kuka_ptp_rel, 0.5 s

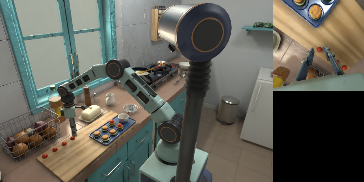R joints -3 46 13 76 -11 60 -35, 614 112 67, -1 -1 -100, -80 60 1, 39. Torso joints 318. Base. Camera -209 618 750, 52 -74 -42, -82 -58 0

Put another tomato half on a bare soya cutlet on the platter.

PTP_REL {A1 -1.18, A2 1.60, A3 -0.05, A4 -2.73, A5 -0.13, A6 1.17, A7 0.76}
